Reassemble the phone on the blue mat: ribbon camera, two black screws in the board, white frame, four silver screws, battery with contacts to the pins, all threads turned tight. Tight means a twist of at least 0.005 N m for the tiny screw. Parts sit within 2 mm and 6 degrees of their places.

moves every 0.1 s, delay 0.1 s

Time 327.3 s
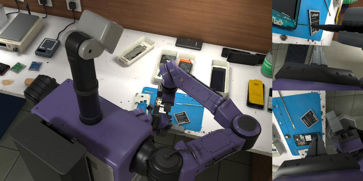C549 R530771462501600500473500404007e582717397 L546784445588547507547412495000e419780459

R500501500500568501500
R500500500500548501500
R500501500500525501500
hold
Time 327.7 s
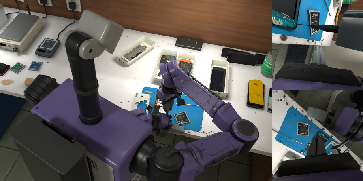C549 R530771462500600500416500446007e581722396 L546784445588547507547412495000e419780459

R499500500500501500500
hold
hold
R500499500
R500497500500499500500
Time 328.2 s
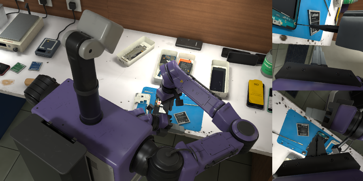C549 R530771462500600500414500449007e581723396 L546784445588547507547412495000e419780459

R500496500500494500500
R500496500500486500500
R500498500500467500500
R500499500500449500500
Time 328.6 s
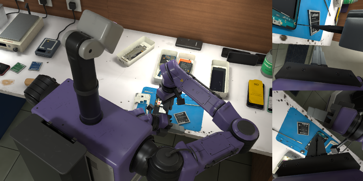C549 R530770462500600500420500440007e581722396 L546784445588547507547412495000e419780459

R500500499500437500500e502488499
R500499499500433500500
R500500499500432500500
R500500500500431500500
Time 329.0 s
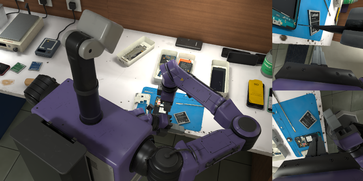C549 R530770462500600500481500402007e582717396 L546784445588547507547412495000e419780459

R500500500500431500500
R500499500500431501500
R500499499500431501500
R500500499500431500500
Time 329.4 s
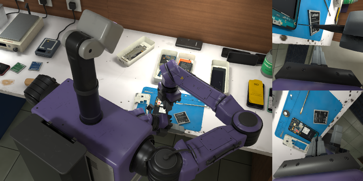C549 R530770462500600500561500420007e582711397 L546784445588547507547412495000e419780459

R500500500500431500500
R500500500500431500500
R500499500500431500500e499490500
R500500500500431500500
